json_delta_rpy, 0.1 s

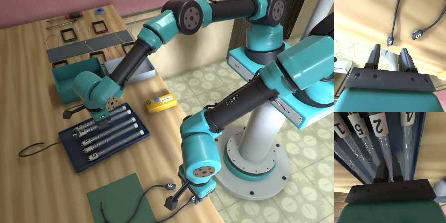R 833 -125 36, 0 2 -100, 6 -100 -2, 13. L 689 282 87, 0 0 -100, 12 -99 0, 46. Camera 907 518 811, -31 -57 -76, -87 49 0

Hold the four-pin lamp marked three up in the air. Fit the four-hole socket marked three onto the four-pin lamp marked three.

{"right": {"position": {"x": 0.2, "y": -0.2, "z": -3.7}, "grip": 0.00}}
